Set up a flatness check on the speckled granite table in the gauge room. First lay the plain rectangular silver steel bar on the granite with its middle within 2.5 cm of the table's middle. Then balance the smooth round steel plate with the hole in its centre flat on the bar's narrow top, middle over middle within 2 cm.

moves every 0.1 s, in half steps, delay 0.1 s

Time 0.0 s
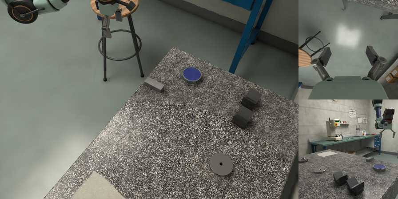C556 R465683460508600495466498406096e390651453

hold
R491500499494504492500
R476502499489508479500
R463504500484510472500
R462502497482512468500
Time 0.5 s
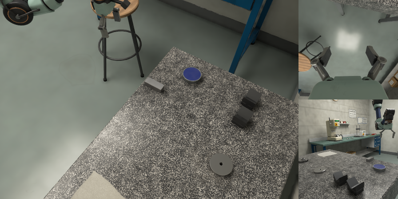C556 R461683460520597487461496408096e380655454

R462500498483512466500
R460502497483512466500
R462502498483512466500
R464500498485512465500
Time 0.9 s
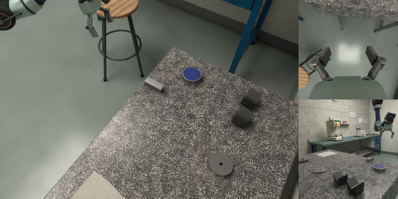C556 R453683459541587473452495412096e361659451

R462500498487510464500
R460500497486510462500
R471500499488506472500
R487500501495502487500
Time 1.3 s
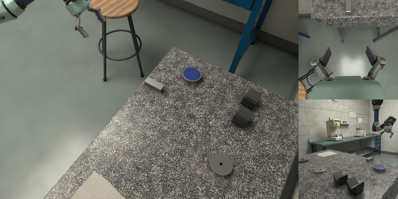C556 R445683459558572462446500416096e347659445

R500500500
hold
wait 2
B501500500
B508500500
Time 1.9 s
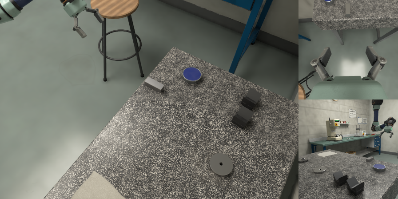C556 R445683459559571462446500416096e346659445

B519500500
B532500500
B545500500
B555500500
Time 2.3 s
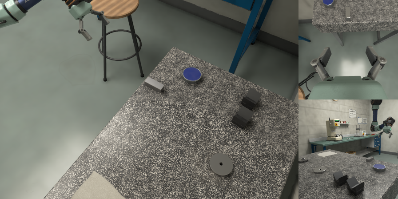C556 R455683452559571462446500416096e356659438

B561500499
B563500499
B565500500
B562500500
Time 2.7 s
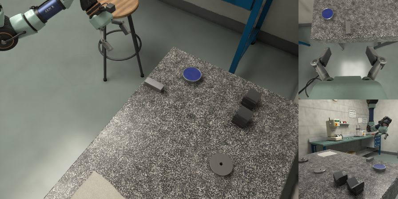C556 R478683437559571462446500416096e379659423

B557500500
B550500500
B541500500
B529500500
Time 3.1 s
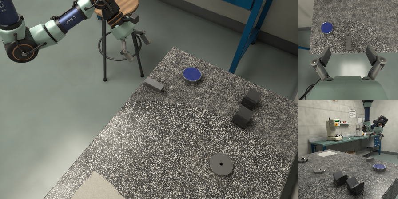C556 R497683425559571462446500416096e397659411

B515500500
hold
hold
hold
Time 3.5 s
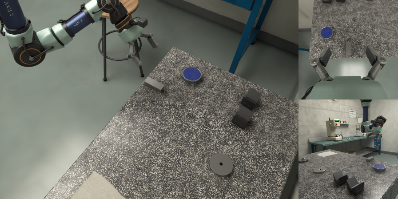C556 R500683423559571462446500416096e400659409

hold
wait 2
R500508500e500508500
R500524500e500524500
R500540500e500538500
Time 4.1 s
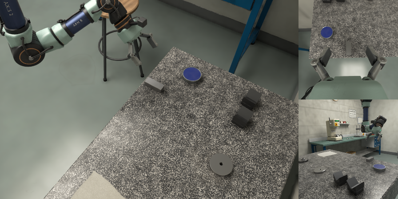C556 R499684423559571462446500416096e400661409

R500550500e497544499
R500552500e497544499
R500548500e497542499
R500544500e500542500
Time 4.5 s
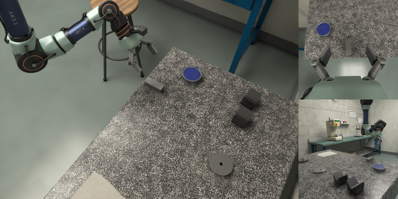C556 R500694423559571462446500416096e400670409

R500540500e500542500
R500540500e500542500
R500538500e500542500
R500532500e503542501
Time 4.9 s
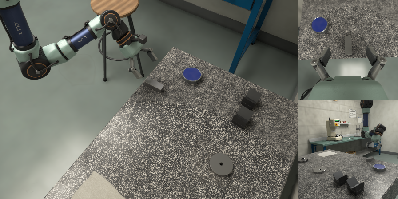C556 R500702423559571462446500416096e400677409

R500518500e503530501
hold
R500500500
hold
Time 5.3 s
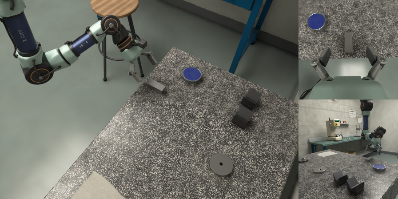C556 R499707423559571462446500416096e400683409

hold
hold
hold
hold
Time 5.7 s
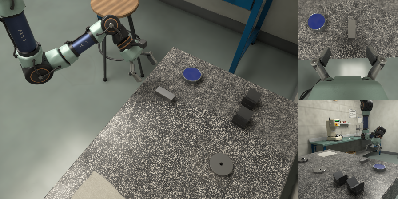C556 R499707423559571462446500416096e400683409

hold
R513502486500502500460
R527504471500504500460
R541506459500506500460
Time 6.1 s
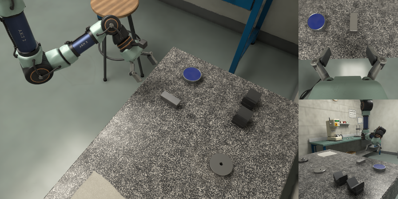C556 R501707421559571461445500417094e401683410

R547508452500506500464
R550508449500506500500
R547506452500506500500
R541508459
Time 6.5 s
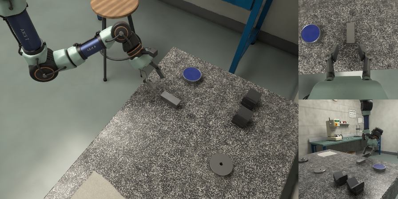C556 R510708413557572459442500419054e406683413

R531512470499504498500
R522520480
R518526486500502500500
R516530487
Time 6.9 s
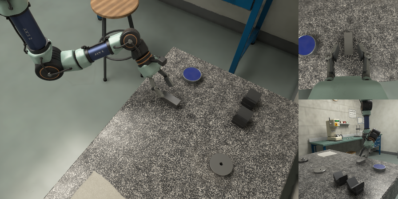C556 R517711406556571458439500421054e411683414

R514530487
R511530491
R510524492
R507514495
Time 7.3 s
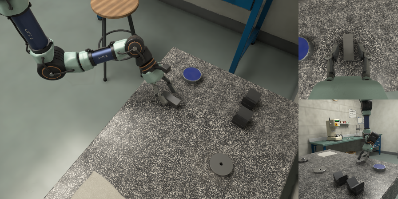C556 R520718403555572457439500421054e413683414

hold
hold
R500498500500500500460
R500500500500500500460
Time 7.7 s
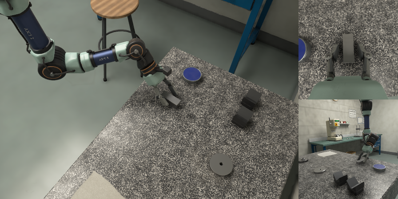C556 R521720402555571457439500421054e414683414

R500500500500500500460
R500500500500500500460
hold
hold
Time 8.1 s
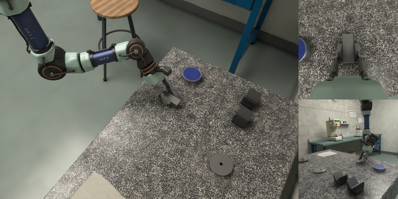C556 R521719402555571457439500421030e414683414

hold
hold
R500484500
R501470497
R503460486
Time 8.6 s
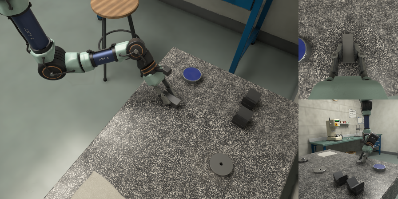C556 R521719402555572457439500421030e414683414

R503458477
R503472481
hold
hold
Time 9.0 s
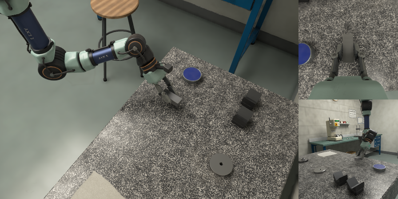C556 R521711399555572458439500421030e415683414

hold
R503490477
R507484449499502498500
R510482422499504498500
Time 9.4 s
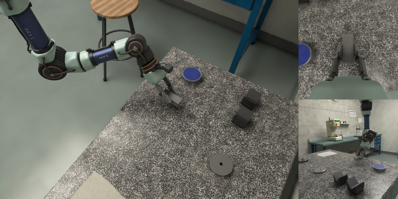C556 R522711396555572458439500421030e415683413

R511482408497504499500
R512486399498504501500
R512492395498506501500
R513496392499506498500
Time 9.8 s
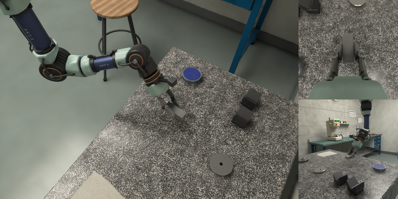C556 R524708376554572456437500423030e420682411

R513496392499504498500
R513498392497504499500
R512500395497506499500
R511512398
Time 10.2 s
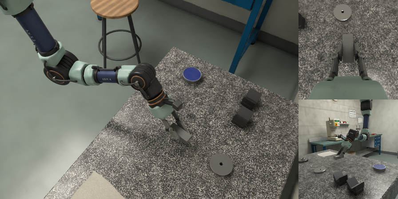C556 R527708354553571454434500425030e427680405

R511524407500504500500
R508538436500504500500
R504542468
R500538489
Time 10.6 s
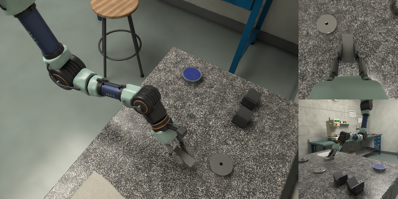C556 R529715337552571453432500427030e432678399

R499524498
R501512502
hold
hold
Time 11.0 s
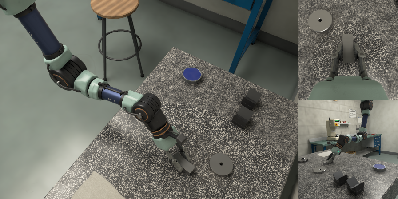C556 R529719336552571452432500427030e432678399

R500502500500502500524
hold
hold
R500500500
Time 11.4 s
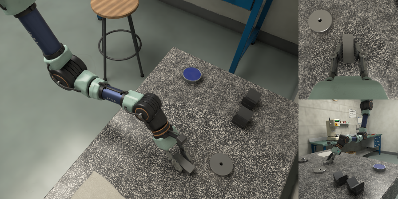C556 R529720336551571452431500427041e432678399

hold
hold
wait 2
R497482503500500500540
R500460504500500500540
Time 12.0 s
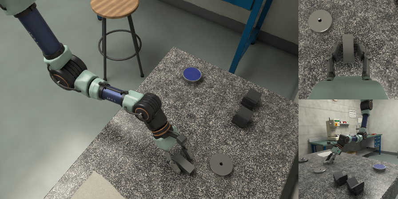C556 R529720336551571452431500427054e432678399

R518448507497500499540
R542448508497500497536
R570464507497500497500
R588484508497498497500
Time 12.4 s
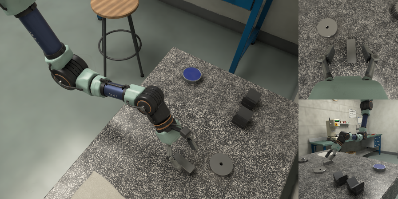C556 R533710337552570451431500427084e434678399

R592498507497498497500
R581504507498500496500
R570506505498500496500
R549504503498500496500
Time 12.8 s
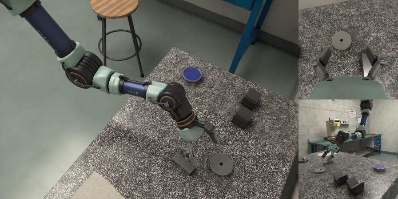C556 R553709339554568449432500427096e452669395

R525502503
hold
hold
hold
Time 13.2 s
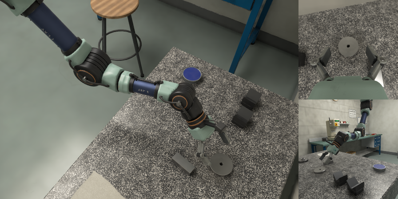C556 R558709339554567449432500427096e455667395

R506516493
R514532487
R521542483
R521544483
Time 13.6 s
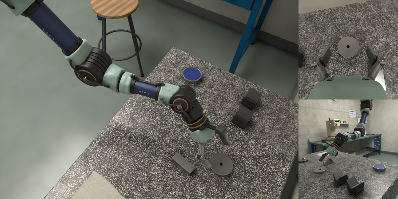C556 R560714337554567449432500427096e459663393

R516538487
R511528491
R505514496
hold
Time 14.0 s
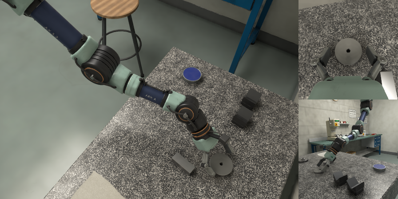C556 R563721334554567449431500427096e464658390

hold
R500502500500498500460
R500502500500500500460
R500500500500500500460
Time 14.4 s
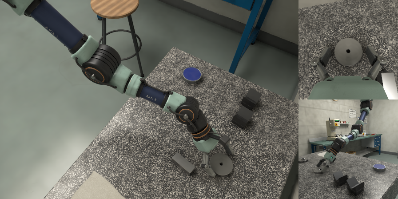C556 R563721334555567449432500427090e464658390

R501500502500500500460
R500500500500500500490
R500500500500500500490
R500500500500500500490
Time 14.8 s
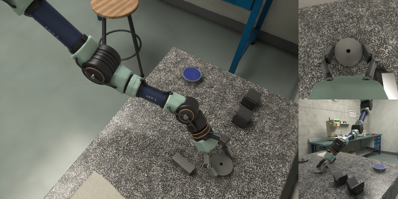C556 R563721334555567449432500427080e464658390

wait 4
R500488500
R500476500
R499458498
R495448498
R487450499
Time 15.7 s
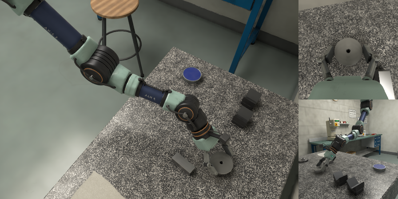C556 R563717334554567449432500427080e462660391

R483460501
R488476498
hold
hold
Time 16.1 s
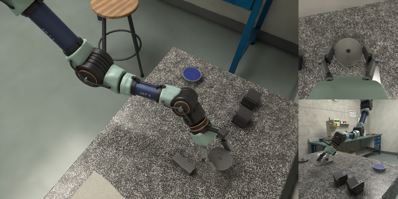C556 R559709335555567450432500427080e457664392

hold
R480486500
R456478499
R426482499
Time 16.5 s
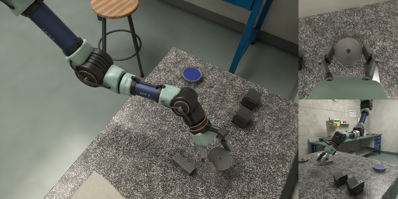C556 R558708335555567449432500427080e456665393

R412488498
R404502499
R410516497498502501500
R432530498
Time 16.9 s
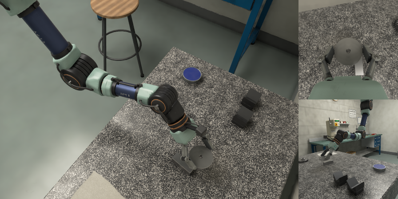C556 R541706335555567450432500427080e440675397

R461536499
R485530500
R496522500
R500510500
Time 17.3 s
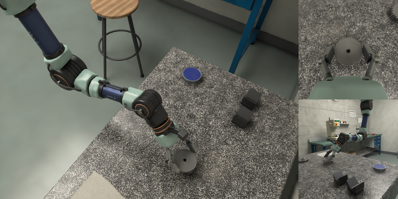C556 R531714334554567449431500427080e432678399

R500502500
hold
hold
R500500500500500500516
hold
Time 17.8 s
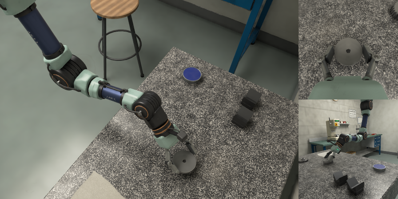C556 R531715334554567449431500427080e432678400

hold
R500502500
hold
hold
